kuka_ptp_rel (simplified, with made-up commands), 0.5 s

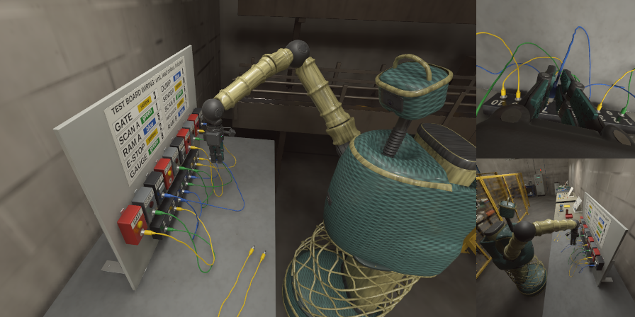R joints 144 23 41 101 -40 -70 53, 699 -91 224, -5 0 -100, 12 99 -1, 12. Torso joints 486. Base. Camera 539 746 831, 6 -81 -58, -100 -10 2

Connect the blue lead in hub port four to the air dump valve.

PTP_REL {A1 -5.17, A2 -3.96, A3 2.39, A4 -12.35, A5 0.48, A6 -5.02, A7 -8.34}
GRIP(0.0)
SET_torso({t1 -0.9})
